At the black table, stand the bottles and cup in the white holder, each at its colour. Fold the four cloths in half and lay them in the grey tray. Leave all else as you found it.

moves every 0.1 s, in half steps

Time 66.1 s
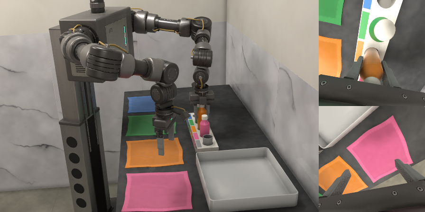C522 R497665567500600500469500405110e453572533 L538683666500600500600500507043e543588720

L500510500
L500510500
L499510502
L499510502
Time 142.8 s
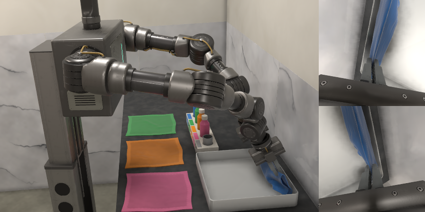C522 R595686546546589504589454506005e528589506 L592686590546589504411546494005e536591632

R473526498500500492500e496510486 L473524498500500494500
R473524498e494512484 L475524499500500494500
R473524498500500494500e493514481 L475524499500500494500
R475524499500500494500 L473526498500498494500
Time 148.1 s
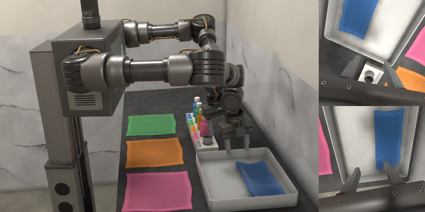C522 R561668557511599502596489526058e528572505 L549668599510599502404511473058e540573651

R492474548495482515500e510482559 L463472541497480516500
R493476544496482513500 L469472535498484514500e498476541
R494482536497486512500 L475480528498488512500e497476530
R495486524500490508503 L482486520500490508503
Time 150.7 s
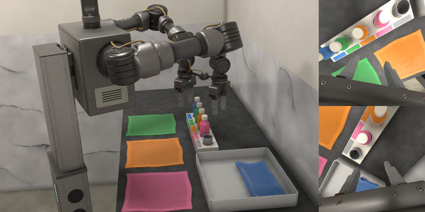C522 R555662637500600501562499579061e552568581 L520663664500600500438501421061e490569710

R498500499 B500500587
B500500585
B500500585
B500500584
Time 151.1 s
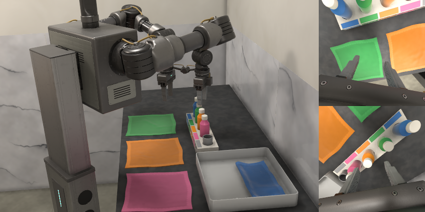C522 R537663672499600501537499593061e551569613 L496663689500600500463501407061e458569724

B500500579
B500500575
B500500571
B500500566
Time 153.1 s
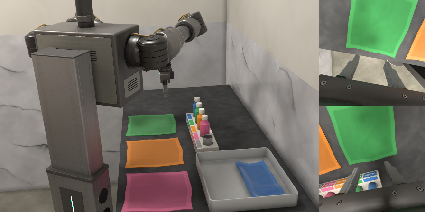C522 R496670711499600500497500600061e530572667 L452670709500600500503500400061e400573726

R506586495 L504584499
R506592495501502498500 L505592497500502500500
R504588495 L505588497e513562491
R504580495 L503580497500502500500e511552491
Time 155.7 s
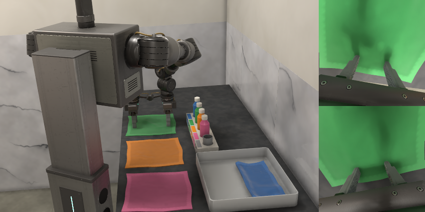C522 R498707709500600500498500600061e523601667 L454707708500600500501500400061e406602721

R500504500 L500504500
R500506500500500500497 L500506500
R500508500500500500509 L500506500500500500497
L500506500500500500509
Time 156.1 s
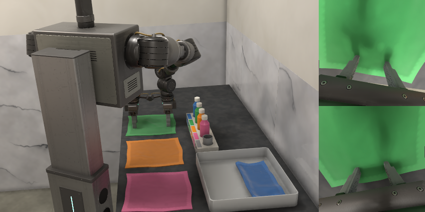C522 R498707709500600500498500600058e523601667 L454707708501600500501500400061e406602721

hold
hold
R500506500500500500492 L500506500500498500492
hold
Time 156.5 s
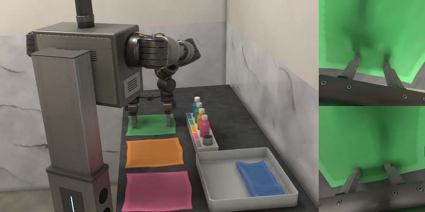C522 R498707709500600500498500600053e523601667 L454708708501600500502500400053e406602721

hold
hold
R500506500500500500494 L499504502500500500494
hold
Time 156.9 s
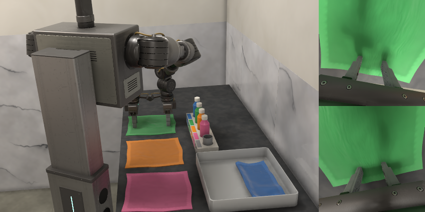C522 R498707709500600500497500600047e523601667 L454707708501600500502500400047e406602721

L499506502
hold
R500506500500500500493 L499506502500500500493
hold
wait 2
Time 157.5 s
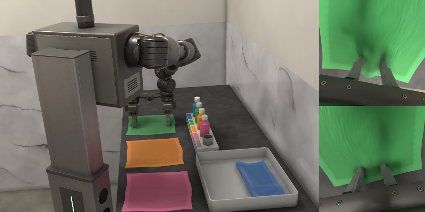C522 R498707709500600500497500600040e523601667 L454707708501600500502500400041e406602721

R500506500500500500493 L499506502499500502493
hold
hold
hold
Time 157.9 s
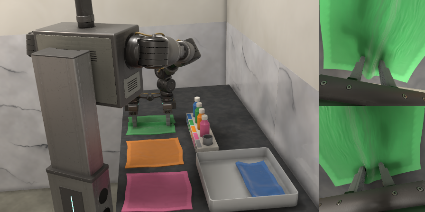C522 R498707709501600500497500600034e523601667 L454707708500600500502500400034e406602721

R502506501499500502494 L500504500500500500494
hold
L500506500
hold
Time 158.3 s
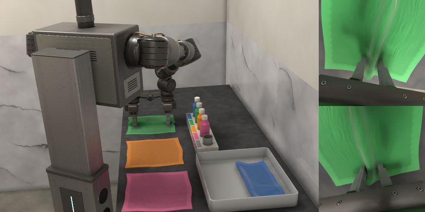C522 R498707709500600500497500600029e523601667 L454707708500600500502500400029e406602721

R502506501500500500493 L499506502500500500493
hold
hold
R500508500
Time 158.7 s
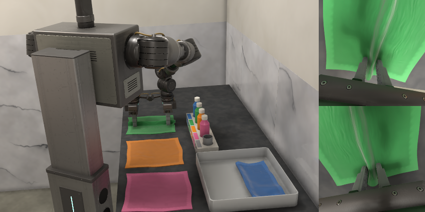C522 R498707709500600500497500600022e523601667 L454707708500600500502500400022e406602721

R500508500498500499494 L498506501500500500493
R500506500
hold
hold
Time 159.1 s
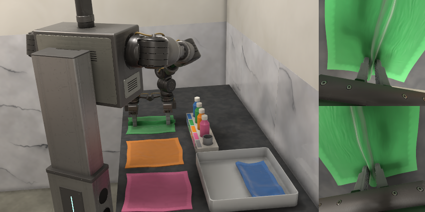C522 R498707709500600500497500600017e523601667 L454707708501600500502500400016e406602721

R502508501500502500493 L500506500500500500494
hold
R500506500500500500500
hold
R500506500500500500496 L498506501499500502496
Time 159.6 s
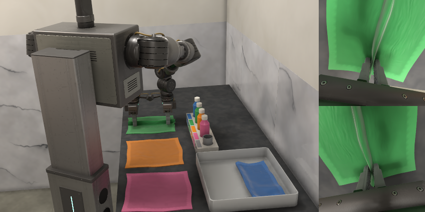C522 R498707709500600500497500600010e523601667 L454707708501600500502500400011e406602721

hold
R501508498500500500503 L498506501500500500503
hold
R501506498500500500495 L498506501500500500495
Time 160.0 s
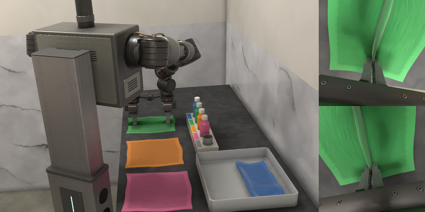C522 R498707709500600501497499600006e523601667 L454707708501600500502500400005e406602721

hold
hold
hold
R502508501
hold
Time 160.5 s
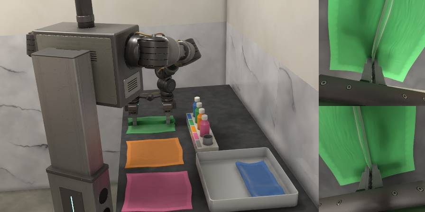C522 R498708709500600501497499600004e523601667 L454707708501600500502500400004e406602721

hold
R502506501
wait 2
R500496500 L498496499
R500482500 L498484499
R502464501 L499466502
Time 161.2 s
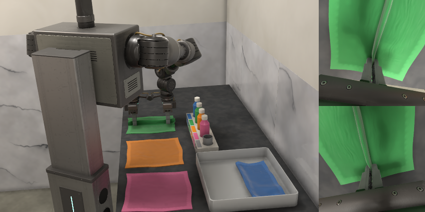C522 R498706709500600501497499600004e524600667 L454706708501600500502500400004e405602721

R502450499498500499500 L500450500499500502500
R501440498 L501438498
R500434500 L499434498
R500432500 L499430502e495444511
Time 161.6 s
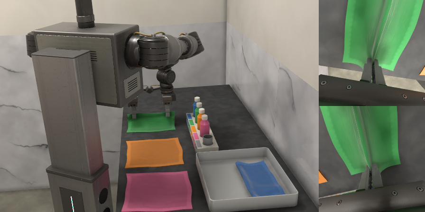C522 R498697709500600500497500600004e527593667 L454697708500600500502500400004e404594723

R500430500 L499430502
R499432498 L498432499
R498432493500502500500 L498434493499502502500
R492440479498504499500e514452494 L492440485499504502500
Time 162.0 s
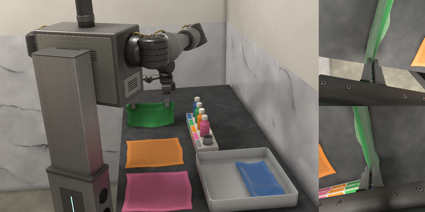C522 R498681709500600500498500600004e531583666 L454681708500600500502500400004e403584725

R486448464498508499500 L487450475499508502500
R481464451498512499500 L483462466500510500500
R478476441500514500500 L478476460500512500500
R477484437500512500500 L477482458500514500500
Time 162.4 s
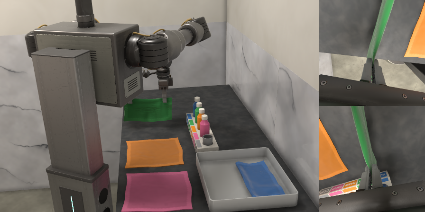C522 R494673700501600500505500600004e535577664 L450673702500600500496500400004e402578725

R477486437499512502500 L477486458498514499500
R475486436498514501500 L478486456498514501500
R475486436498514499500e507482496 L478486456499514502500e509484498
R475486436500514500500e498468501 L478486456500514500500e515468492
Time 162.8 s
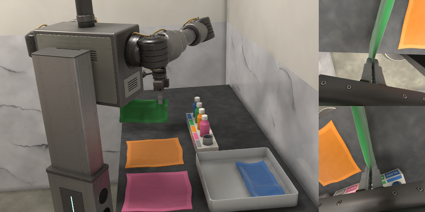C522 R489670688500600500514500599004e538576663 L446670693500600500486500401004e402576725

R475484436500514500500e496472501 L478486456500514500500e519462491
R473484436500514500500e496486501 L478484456500514500500e519470491
R475486436498512499500e495496503 L480486456499514502500
R478488441498512499500e494492505 L481488459499512502500
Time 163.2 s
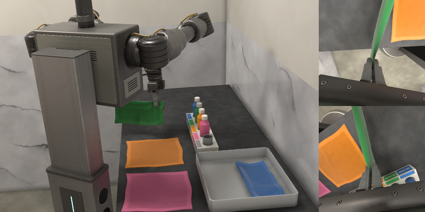C522 R484667675501600500522500597004e537572663 L442667685500600500477500403004e405570724

R479488450498512499500 L484488464498512499500
R483490459500510500500 L486490471498510499500
R486494469e490484505 L490494478
R492496483 L495496488500504500500
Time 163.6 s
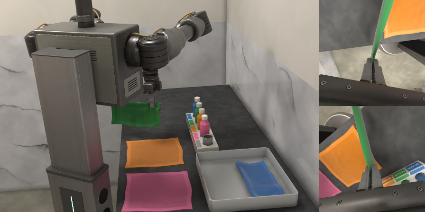C522 R481665666501600500528500596004e535570664 L439665678500600499472499404004e408569723

R497498495498502499500
hold
hold
hold
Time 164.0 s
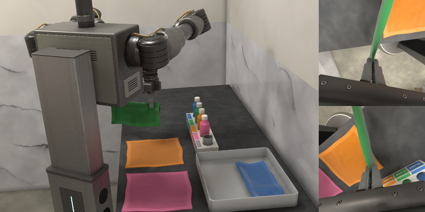C522 R481665666501600499529501596004e534569664 L439665678500600499471499404004e408569723

hold
hold
hold
B500500498
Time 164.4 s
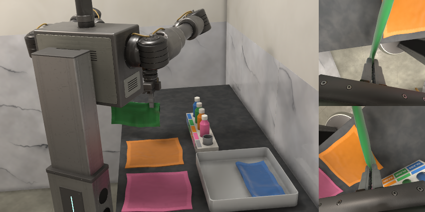C522 R481665665501600499529501596004e534569664 L439665678500600499471499404004e408569723

B500500492
B500500483
B500500474
R503500497 B500500465
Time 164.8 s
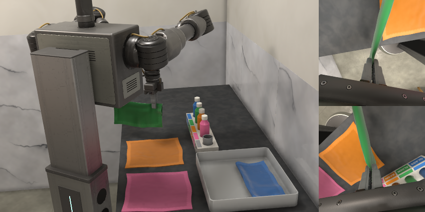C522 R484665662501600499534501594004e537569660 L443665677500600499466499406004e413569723

B500500457
B500500450
B500500443
R501500498500502500500 B500500437
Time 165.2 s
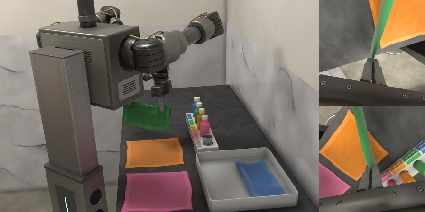C522 R494665652501600499548501588004e546569643 L456665673500600499452499412004e432569723

L502500499 B500500432
B500500426
B500500421
B500500419
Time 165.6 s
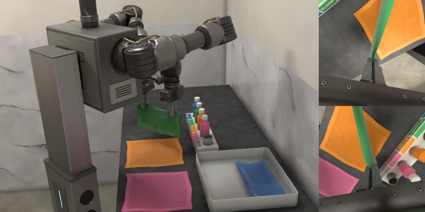C522 R506665635500600499566501575004e554569615 L473665664499600500434499425004e459569718

B500500417
B500500415
B500500414
B500500414
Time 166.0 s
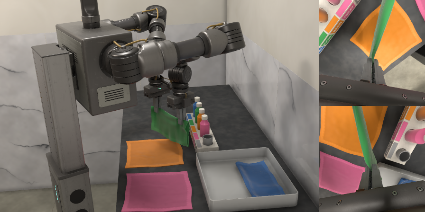C522 R513665613500600499583501556004e555569583 L489665649499600500417499444004e489569706

B500500414
R501500498 B500500418
L498498499 B500500421
B500500425
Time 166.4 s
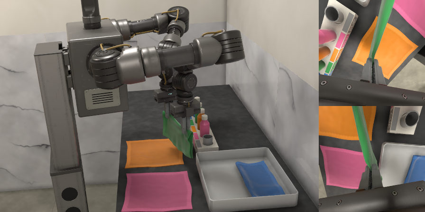C522 R516665593500600499593501538004e549569551 L499665634499600500407499462004e514569686

B500500430
B500500435
B500500440
L499500502 B500500447
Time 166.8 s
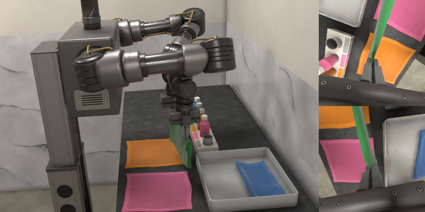C522 R514665575500600499598501519004e539569527 L506665618499600500402499481004e531569667

R499500502 B500500455
B500500463
B500500471
B500500480
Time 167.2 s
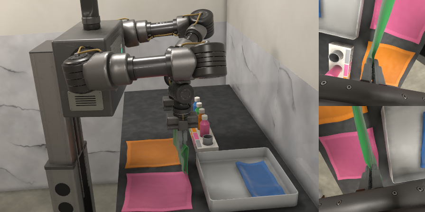C522 R511665565499600499600501507004e530569515 L508665608499600500400499493004e538569654

L499500502 B500500488
R501498502
hold
hold
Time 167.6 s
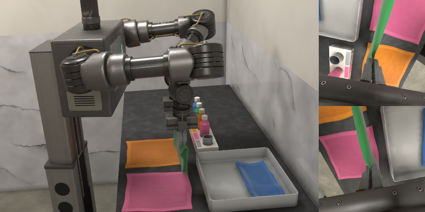C522 R511665564499600499600501506004e529569513 L509665607499600500400499494004e540569652

L499500502
hold
hold
hold
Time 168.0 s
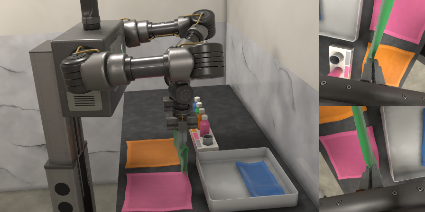C522 R511665564499600499600501506004e529569513 L509665607499600500400499494004e540569652

hold
hold
R507500496 L507500496
R517500491501500498500 L517500492501500498500
R529500486 L527498485
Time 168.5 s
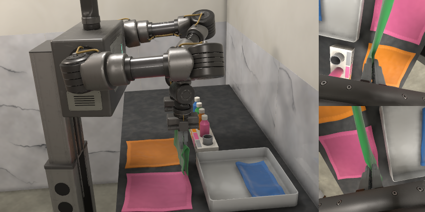C522 R513665563500600499600500506004e529569512 L510665607500600500400500494004e540569652

R537498482501500496500 L537498482501500496500
R549498477 L549498477499500496500
R556498473500500494500 L556498473500500494500
R565500469500500494500 L564498469500500494500
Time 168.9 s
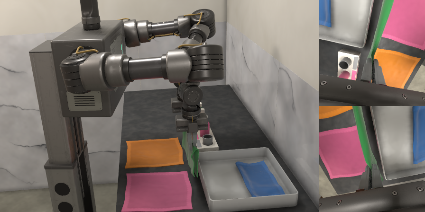C522 R522665559502600500600498507004e527569505 L519665602502600500400502493004e540568651

R570500467500500492500 L569498466500500494500
R571500465502500494500 L570500467500500494500
R572502467502500492500e490494470 L572502467500500492500e498494479
R574504470502500492500 L572506469500500492500e497496474
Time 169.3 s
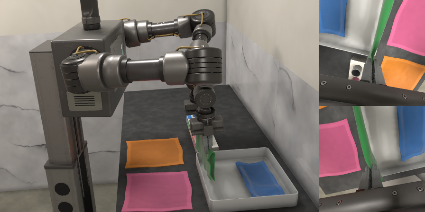C522 R536665552506600500600494507004e525568498 L533665596506600501400506493004e539568648

R575508472500500492500 L573508472500500492500
R574512476500500492500 L574510476500500492500
R575516479500502492500 L575514479500502492500
R572518482501502490500 L570518481501502490500
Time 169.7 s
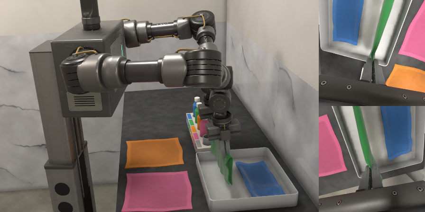C522 R551667547511599501599489507004e525570496 L548667591511599501401511493004e539569643

R565518484501500490500 L565520484499500489500
R554516487500500492500 L556518487498500491500
R547514491500500494500 L547514491500500494500
R535512496500500494500 L533510493
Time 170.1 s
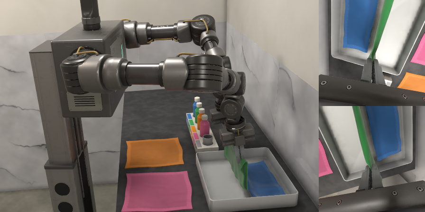C522 R561670544515599501599485507004e525573497 L558670588515599501401515493004e539573640

R524508497 L525508495501500496500
R513504498 L513504498
hold
L500498500499500498500
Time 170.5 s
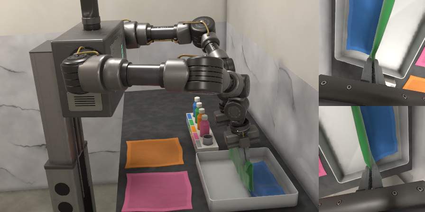C522 R566672544517599501598483507004e526574497 L563672587517599501402517493004e538574638

hold
L499500502
hold
hold
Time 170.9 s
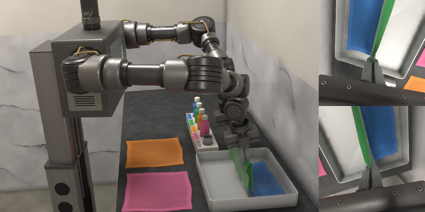C522 R566672544517599501598483507004e526574497 L563672587517598501402517493004e538574638

hold
hold
hold
hold
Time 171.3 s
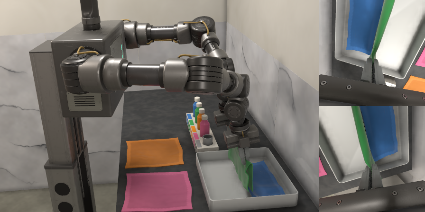C522 R566672544517599501598483507004e526574497 L563672587517599501402517493004e538574638

hold
hold
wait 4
L500500500
R500504500501500498500 L500506500501500498500
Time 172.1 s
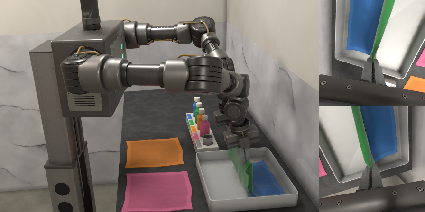C522 R566672544517599501598483507004e526574497 L563672587517598501402517493004e538574638

R500512500501500496500 L500512500501500496500e498502491
R500522500500500494500 L502520501502500494500
R500528500500502492500 L502526501502500492500
R498532501501502490500e501516498 L498534499500500492500
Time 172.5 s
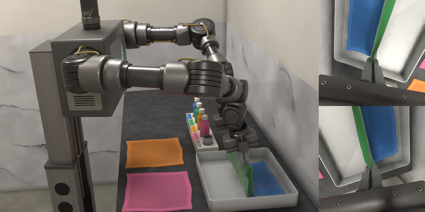C522 R566677544521598502598479507004e525577497 L563676587521598502402521493004e538576637

R496532501501500490500e498518493 L494536500501502490500
R487532500501500490500 L485534500501502490500
R480528498501500490500 L479528500501500490500
R473524498501500490500 L473524498501500490500
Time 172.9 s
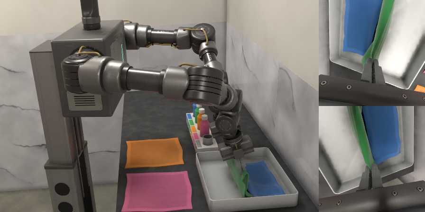C522 R564682544527596502596473507004e525581495 L561682587526597502404526493004e538581636

R470522497500500492500 L470522497500500492500
R470522497500500492500 L470522497500500492500
R471522498500500492500 L471522500500500492500
R471524498502500492500 L471524500500500492500
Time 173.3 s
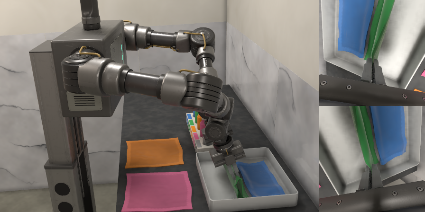C522 R557687543532595502594468507004e524585492 L554687587532595502406532493004e537584634

R471526498502500494500 L471526498502500494500
R471526498500500494500 L471526498502500494500
R473528498500500494500 L473526498502500494500
R473528498500500492500e496520499 L473528498500500492500
